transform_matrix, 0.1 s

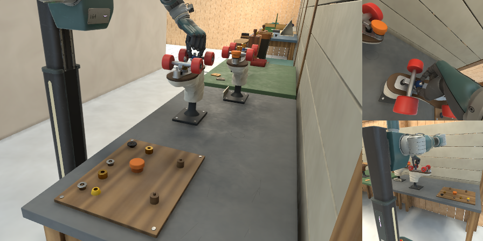R 481 104 1014, 0 -1 -100, 97 -22 0, 10, tips 15 30 125, 16 63 125, 7 45 63, -10 43 55, -22 42 51. Base. Camera 815 -921 1199, -32 86 -40, 93 36 5
matrix: 0.224 0.975 -0.002 0.481 0.974 -0.224 -0.008 0.104 -0.008 0.000 -1.000 1.014; gripper: 0.010; thumb: 0.015 0.030 0.125; index: 0.016 0.063 0.125; middle: 0.007 0.045 0.063; ring: -0.010 0.043 0.055; little: -0.022 0.042 0.051
base: 0.000 0.000 0.000

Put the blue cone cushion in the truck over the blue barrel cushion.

matrix: 0.224 0.975 -0.001 0.481 0.975 -0.224 -0.007 0.104 -0.007 0.001 -1.000 1.014; gripper: 0.017; thumb: 0.015 0.024 0.125; index: 0.015 0.069 0.125; middle: 0.007 0.044 0.067; ring: -0.010 0.042 0.059; little: -0.022 0.041 0.054
